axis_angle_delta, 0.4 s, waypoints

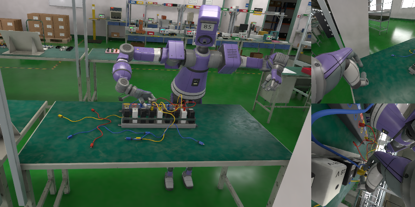R 385 -345 126, 69 56 -46, -65 75 -6, 10, tips 18 29 106, 17 65 108, 7 43 73, -10 40 65. L 406 301 264, -5 -45 -89, -99 13 -1, 9, tips 17 -30 106, 18 -64 108, 7 -44 74, -10 -40 66. Base. Camera 1591 -509 692, -90 13 -40, 11 99 7

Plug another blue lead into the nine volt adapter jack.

right position: -2.0 -1.6 3.3; gripper: 0.9; thumb: 0.0 0.0 0.0; index: 0.0 0.0 0.0; middle: 0.0 0.0 0.1; ring: 0.0 0.0 0.0
left gripper: 0.9; thumb: 0.0 0.0 0.0; index: 0.0 -0.1 0.1; middle: 0.0 0.0 0.0; ring: 0.0 0.0 -0.1
base: 0.0 0.0 0.0
